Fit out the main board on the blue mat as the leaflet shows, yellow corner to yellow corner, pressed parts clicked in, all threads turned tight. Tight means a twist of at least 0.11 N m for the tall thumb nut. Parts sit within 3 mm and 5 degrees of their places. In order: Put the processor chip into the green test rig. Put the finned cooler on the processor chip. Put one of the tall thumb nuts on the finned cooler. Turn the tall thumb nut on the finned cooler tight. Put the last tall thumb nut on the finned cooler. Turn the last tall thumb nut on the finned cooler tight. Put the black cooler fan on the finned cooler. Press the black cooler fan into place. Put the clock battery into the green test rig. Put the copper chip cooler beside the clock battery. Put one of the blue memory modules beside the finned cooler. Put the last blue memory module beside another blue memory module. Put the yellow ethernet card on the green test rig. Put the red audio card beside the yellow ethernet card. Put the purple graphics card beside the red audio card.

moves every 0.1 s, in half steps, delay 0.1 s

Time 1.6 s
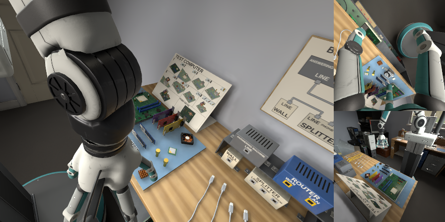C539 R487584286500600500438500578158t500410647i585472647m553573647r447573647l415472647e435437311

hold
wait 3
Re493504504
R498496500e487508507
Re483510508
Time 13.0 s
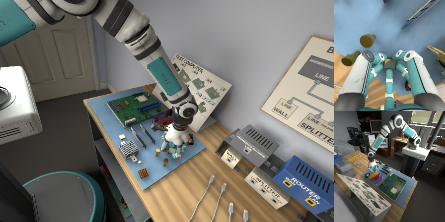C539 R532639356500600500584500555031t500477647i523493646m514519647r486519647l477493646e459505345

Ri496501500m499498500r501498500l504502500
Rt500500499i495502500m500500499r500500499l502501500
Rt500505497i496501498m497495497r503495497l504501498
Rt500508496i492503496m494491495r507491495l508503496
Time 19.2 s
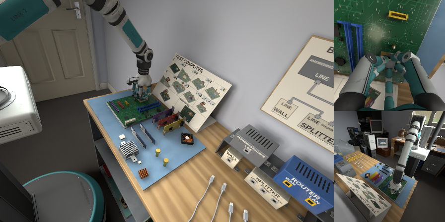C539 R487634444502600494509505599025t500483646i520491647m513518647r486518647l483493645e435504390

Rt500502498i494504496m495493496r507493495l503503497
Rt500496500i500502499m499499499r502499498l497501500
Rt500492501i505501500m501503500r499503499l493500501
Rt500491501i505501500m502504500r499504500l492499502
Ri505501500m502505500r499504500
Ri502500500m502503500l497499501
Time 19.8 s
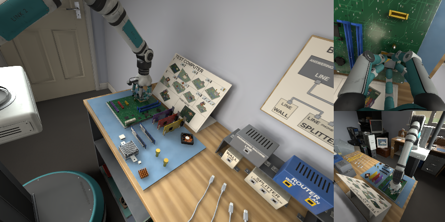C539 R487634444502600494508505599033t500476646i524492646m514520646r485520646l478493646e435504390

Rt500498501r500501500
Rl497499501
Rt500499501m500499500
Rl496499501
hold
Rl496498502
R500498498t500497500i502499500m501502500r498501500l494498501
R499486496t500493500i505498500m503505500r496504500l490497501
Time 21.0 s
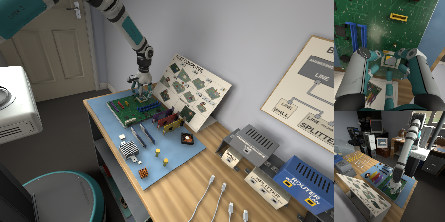C539 R487628441502600495511505599055t500463647i534489646m521529646r479529646l463488647e432498385

R497456400502524502500t500491499i510496500m507509500r493509500l492498499
R497466382502528500500t500494500l494498500
R498474376502530500500
R498482374502532502500
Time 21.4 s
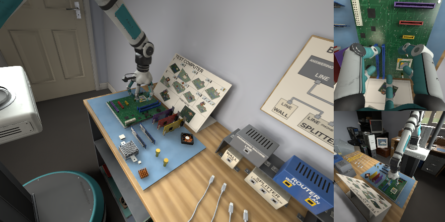C539 R487619420501600496528504596078t500453646i545485646m528538646r472538646l455486647e429486371

R497488372500532502500i501500500
R497494372500530500500
R497498372500530500500
R495502372502532500500
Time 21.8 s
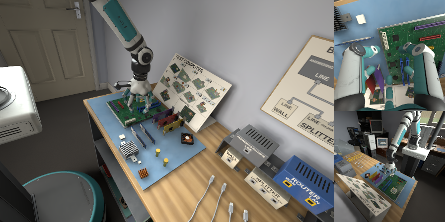C539 R486618393500600498549502587080t500452647i545485646m528539646r472539646l455485647e427479358

R495508372502532500500
R496514374500530500500
R497518378500530500500
R498524392500526498500
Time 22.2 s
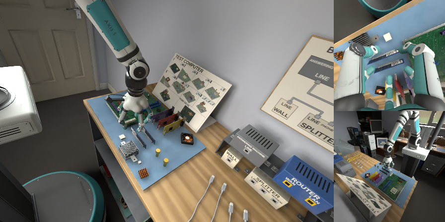C539 R486620366499600500568501573080t500452647i546485646m528539646r472539646l455485647e427477346

R498530413500520498500
R498530443498514500500
R498526470498508500500
R500514490
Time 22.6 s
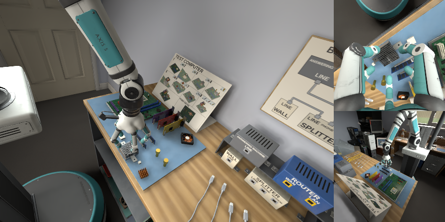C539 R486626350500600500578500563080t500452647i546485646m528539646r472539646l455485647e431479342

hold
hold
R498498498
hold
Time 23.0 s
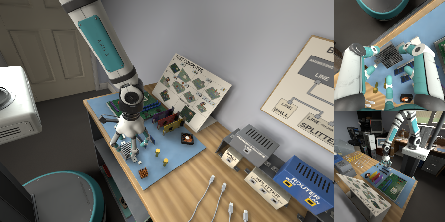C539 R486627349500600499578500563080t500452647i546485646m528539646r472539646l455485647e431479342

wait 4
R498500500
hold
hold
hold
R498500500
R498504500
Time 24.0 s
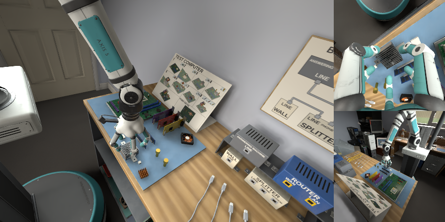C539 R486628350500600499578500563080t500452647i546485646m528539646r472539646l455485647e432479342

R498510500
R498510500
R498510498
R500510498
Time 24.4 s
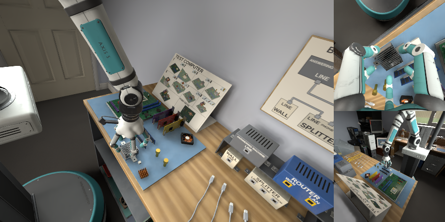C539 R485630350500600499578501563080t500452647i546485646m528539646r472539646l455485647e433480342

R500512498
R500510498
R498510498
R498510500
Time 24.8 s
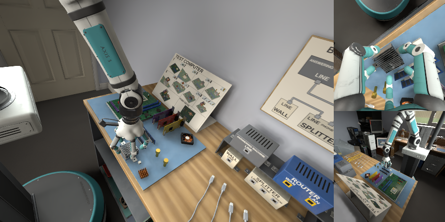C539 R485633350500600499578501563080t500452647i546485646m528539646r472539646l455485647e435481343

R498510500
R500510498
R500510498
R498508498
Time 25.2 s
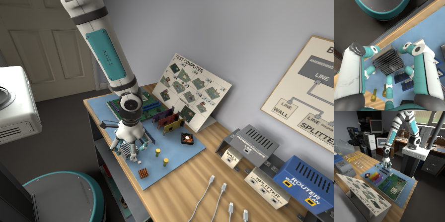C539 R485635350500600499578500563080t500452647i546485646m528539646r472539646l455485647e437483343

R498506500
hold
R500500498
hold
hold
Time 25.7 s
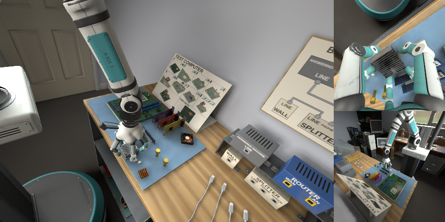C539 R485636350500600499578501563080t500452647i546485646m528539646r472539646l455485647e438483343

Rt500501500l501500500
Rt500504500i496501500m498497500r502497500l504502500
Rt500505500i496502500m497496500r503496500l505502500
Rt500505500i496502500l505502500
Rt500505500i496502500m497496500r503496500l505502500
Rt500505500i496501500m497497500r503496500l505502500
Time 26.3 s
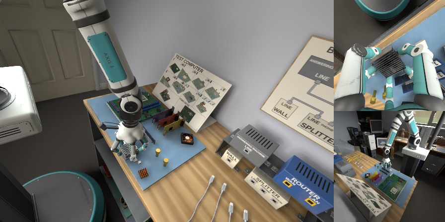C539 R485636350500600499578500563070t500458647i541487646m526535646r474535646l460487647e438483343

Rt500505500i496501500m497497500r503496500l505502500
Rt500499500i496501500m497497500r503496500l505501500
Rt500499500i496501500m500499500r500501500l505501500
Ri496501500m501500500l501500500
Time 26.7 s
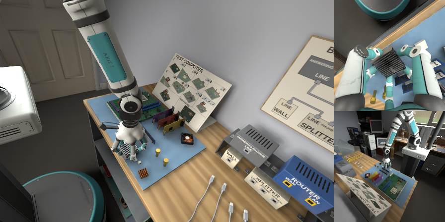C539 R486636350500600499578500563066t500458647i537488647m523533647r476533647l464488647e438483343

R498500500t500506499i495501499m497496499r503495499l506502498
Rt500512496i487504495m492488495r509487495l515505494
Rt500518494i479507491m487481492r514480491l524507490
Rt500518493i478507490m487481491r513480490l525507489
Ri478507491m489482492r511481492
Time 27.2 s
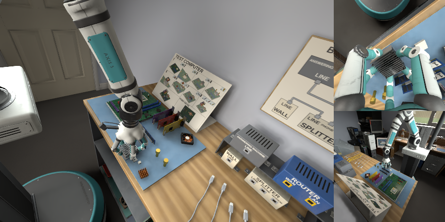C539 R485636350500600499578501563059t500461646i536489646m520531645r480531645l465489646e438484343

Rm491482493r509481492
Rm492482493
hold
R498486500
R499472504502496500500i478506491m493481493r508480493
R499454525502488500500
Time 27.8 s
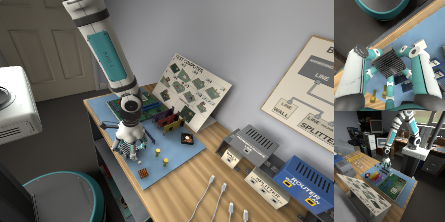C539 R486634350500600500577500564059t500461646i536489646m520531645r480531645l465489646e436482343

R499442551500476500500
R499442582500462500500m494481493r507480492l524505490
R499448602500452500500
R502456616500446500500
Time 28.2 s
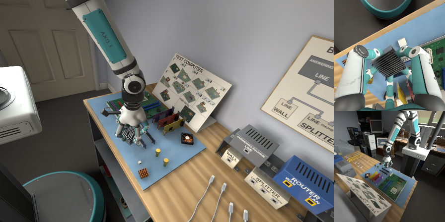C539 R486622366500600500559500581059t500460646i536488646m520530645r480531646l466489646e428478348

R501464620500442500500m495481493r506480492
R501474620500442502500
R501478620500442502500
R501484622502442502500
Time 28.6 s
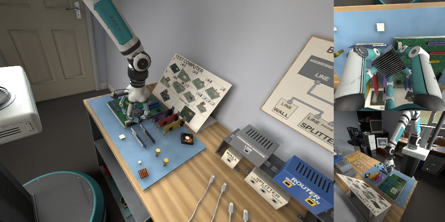C539 R486616392500600499520501598059t500460646i536488646m520530645r480530646l466489646e426479358

R500488623502440500500m496480493r505480493
R501494622502442500500
R501498622502442500500
R501508620502442500500r504479492
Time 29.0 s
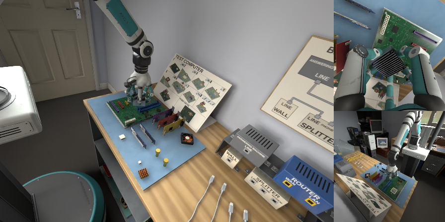C539 R486615419500600499476501597059t500460646i536488646m520530645r480530646l466489646e428485370

R501516618500442500500
R502528604500450500500
R501538582502462500500m497481494r504480493
R500538549502476500500
